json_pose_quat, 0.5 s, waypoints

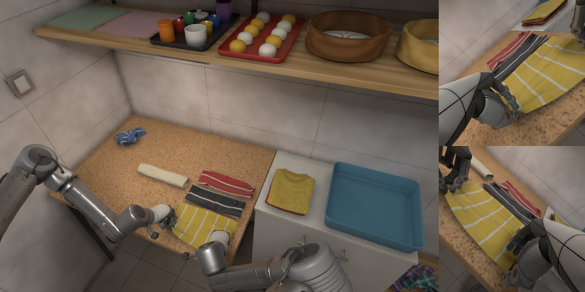R 558 -135 832, 0 0 -100, 98 19 0, 40, tips 14 23 134, 25 79 136, 7 78 136, -11 44 71. L 579 92 830, 0 0 -100, -99 16 0, 0, tips 18 -49 133, 25 -64 134, 4 -52 136, -11 -47 60. Base. Camera 176 -370 1806, 64 33 -69, 41 -91 -5
{"right": {"position": [0.558, -0.135, 0.832], "rotation": [0.001, -0.635, -0.773, 0.001], "gripper": 0.040, "thumb": [0.014, 0.023, 0.134], "index": [0.025, 0.079, 0.136], "middle": [0.007, 0.078, 0.136], "ring": [-0.011, 0.044, 0.071]}, "left": {"position": [0.579, 0.092, 0.830], "rotation": [0.001, -0.649, 0.761, -0.002], "gripper": 0.000, "thumb": [0.018, -0.049, 0.133], "index": [0.025, -0.064, 0.134], "middle": [0.004, -0.052, 0.136], "ring": [-0.011, -0.047, 0.060]}, "base": [0.000, 0.000, 0.000]}

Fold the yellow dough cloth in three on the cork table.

{"right": {"position": [0.557, -0.135, 0.819], "gripper": 0.039, "thumb": [0.014, 0.023, 0.135], "index": [0.025, 0.078, 0.136]}, "left": {"thumb": [0.019, -0.060, 0.128], "index": [0.024, -0.060, 0.133], "middle": [0.005, -0.043, 0.131], "ring": [-0.011, -0.046, 0.060]}}
